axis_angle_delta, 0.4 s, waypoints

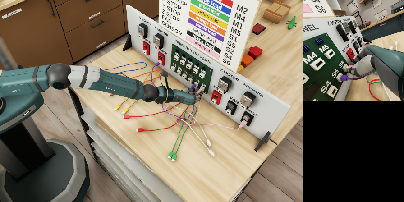R 591 721 77, 0 93 -36, 100 1 3, 1, tips 14 36 124, 16 58 126, 7 44 67. Base. Camera 1023 33 1009, -45 42 -78, 69 73 -1

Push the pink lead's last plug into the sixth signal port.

position: -0.1 0.1 0.1; gripper: 0.0; thumb: 0.1 0.6 -0.2; index: 0.1 -0.7 -0.2; middle: 0.0 0.0 0.0
base: 0.0 0.0 0.0
